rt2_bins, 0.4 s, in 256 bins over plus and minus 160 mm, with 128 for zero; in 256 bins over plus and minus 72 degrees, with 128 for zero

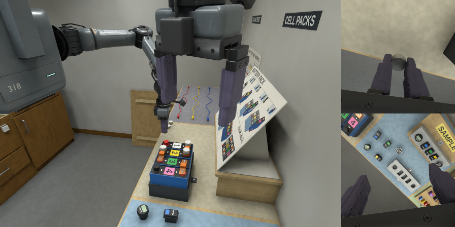R 603 -217 453, 2 6 -100, 85 -53 -2, 94. L 429 278 90, 0 0 -100, 13 -99 0, 23. Base. Camera 621 -468 563, -19 87 -45, 98 20 -2

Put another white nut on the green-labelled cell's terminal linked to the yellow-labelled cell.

0 128 128 128 128 128 128 0 137 74 166 128 128 207 215 128 128 128
